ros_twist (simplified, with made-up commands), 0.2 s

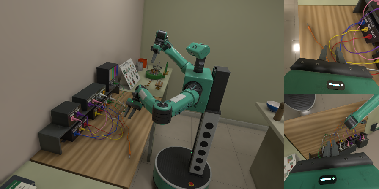R 410 92 453, 15 34 -93, 0 94 35, 5. L 479 445 136, 24 67 -70, 95 -32 1, 29. Base. Camera 157 1436 785, 21 -89 -42, -96 -26 8

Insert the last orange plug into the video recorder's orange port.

right_twist: {linear: {x: 0.000, y: 0.000, z: 0.000}, angular: {x: 0.00, y: 0.00, z: 0.00}}
right_gripper: {position: 0.008}
left_twist: {linear: {x: -0.122, y: 0.238, z: -0.039}, angular: {x: -0.02, y: -0.01, z: 0.93}}
left_gripper: {position: 0.029}
cmd_vel: {linear: {x: 0.000, y: 0.000}, angular: {z: 0.00}}
